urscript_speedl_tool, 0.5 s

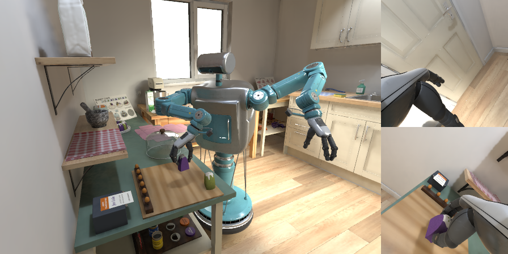R -46 418 817, 0 100 0, -95 0 -30, 40, tips 15 18 124, 24 73 125, 7 73 125. L 510 346 733, 0 100 0, -22 0 98, 96, tips 15 12 123, 21 -106 124, 4 -106 125. Base. Camera 556, -1 30 95, 100 2 0

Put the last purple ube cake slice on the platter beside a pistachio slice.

speedl(in_tool([0.000, 0.000, 0.000, 0.00, 0.00, 0.00]), a=5) # right
rq_move(189) # right
set_thumb([0.000, 0.000, 0.000]) # right
set_index([0.000, 0.000, 0.000]) # right
set_middle([0.000, 0.000, 0.000]) # right
speedl(in_tool([0.000, 0.000, 0.000, 0.00, 0.00, 0.00]), a=5) # left
rq_move(0) # left
set_thumb([0.000, 0.000, 0.000]) # left
set_index([0.000, 0.000, 0.000]) # left
set_middle([0.000, 0.000, 0.000]) # left
set_base([-0.053, -0.145, -0.120])
